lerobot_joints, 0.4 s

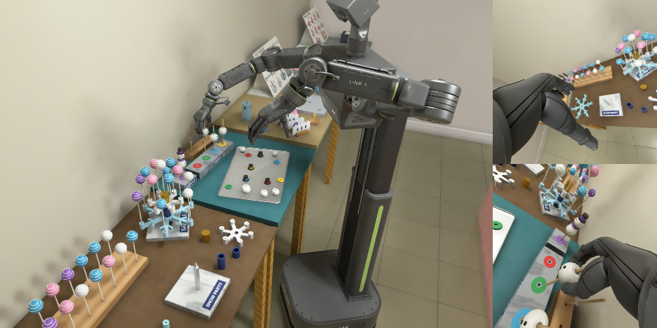R joints 61 59 -81 73 107 -39 -45, 568 -348 163, 0 -1 -100, 74 68 0, 31, tips 12 17 104, 20 60 105, 5 61 105, -9 35 48, -18 34 43. L joints 18 114 2 117 103 -64 29, 428 375 532, 0 0 -100, -100 0 0, 81, tips 13 10 103, 18 -89 104, 3 -90 105, -11 -90 102, -24 -88 86. Torso joints 891. Base. Camera 638 1276 1058, -13 -82 -56, -99 16 0
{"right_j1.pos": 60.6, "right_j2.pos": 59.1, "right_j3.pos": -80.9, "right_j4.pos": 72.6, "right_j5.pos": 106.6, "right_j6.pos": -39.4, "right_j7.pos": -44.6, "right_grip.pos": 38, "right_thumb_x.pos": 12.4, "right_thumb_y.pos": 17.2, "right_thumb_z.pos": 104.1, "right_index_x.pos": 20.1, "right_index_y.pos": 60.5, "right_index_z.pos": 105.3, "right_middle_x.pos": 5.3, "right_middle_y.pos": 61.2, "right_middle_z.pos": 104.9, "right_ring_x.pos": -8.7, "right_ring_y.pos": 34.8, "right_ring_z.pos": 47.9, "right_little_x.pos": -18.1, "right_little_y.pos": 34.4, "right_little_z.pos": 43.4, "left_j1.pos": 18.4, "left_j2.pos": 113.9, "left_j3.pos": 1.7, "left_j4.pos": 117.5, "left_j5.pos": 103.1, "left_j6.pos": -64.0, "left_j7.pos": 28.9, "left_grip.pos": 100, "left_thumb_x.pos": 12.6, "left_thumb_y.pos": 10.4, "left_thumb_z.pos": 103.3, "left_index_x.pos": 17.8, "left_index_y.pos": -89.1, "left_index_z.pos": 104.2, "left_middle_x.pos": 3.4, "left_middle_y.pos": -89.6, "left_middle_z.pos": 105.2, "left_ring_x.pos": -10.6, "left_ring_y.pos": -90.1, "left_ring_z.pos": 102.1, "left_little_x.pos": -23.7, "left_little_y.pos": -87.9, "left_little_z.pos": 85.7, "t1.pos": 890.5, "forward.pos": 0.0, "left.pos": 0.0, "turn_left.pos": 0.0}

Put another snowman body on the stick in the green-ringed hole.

{"right_j1.pos": 60.6, "right_j2.pos": 58.5, "right_j3.pos": -81.3, "right_j4.pos": 72.0, "right_j5.pos": 108.3, "right_j6.pos": -40.2, "right_j7.pos": -47.1, "right_grip.pos": 20, "right_thumb_x.pos": 13.8, "right_thumb_y.pos": 36.1, "right_thumb_z.pos": 99.3, "right_index_x.pos": 18.9, "right_index_y.pos": 50.8, "right_index_z.pos": 103.2, "right_middle_x.pos": 5.4, "right_middle_y.pos": 51.6, "right_middle_z.pos": 102.3, "right_ring_x.pos": -8.9, "right_ring_y.pos": 34.9, "right_ring_z.pos": 47.6, "right_little_x.pos": -17.5, "right_little_y.pos": 33.7, "right_little_z.pos": 43.2, "left_j1.pos": 18.5, "left_j2.pos": 113.8, "left_j3.pos": 1.7, "left_j4.pos": 117.5, "left_j5.pos": 103.1, "left_j6.pos": -64.1, "left_j7.pos": 28.9, "left_grip.pos": 100, "left_thumb_x.pos": 12.6, "left_thumb_y.pos": 10.4, "left_thumb_z.pos": 103.3, "left_index_x.pos": 17.7, "left_index_y.pos": -89.1, "left_index_z.pos": 104.2, "left_middle_x.pos": 3.4, "left_middle_y.pos": -89.6, "left_middle_z.pos": 105.2, "left_ring_x.pos": -10.6, "left_ring_y.pos": -90.1, "left_ring_z.pos": 102.1, "left_little_x.pos": -23.7, "left_little_y.pos": -87.9, "left_little_z.pos": 85.7, "t1.pos": 890.5, "forward.pos": 0.0, "left.pos": 0.0, "turn_left.pos": 0.0}
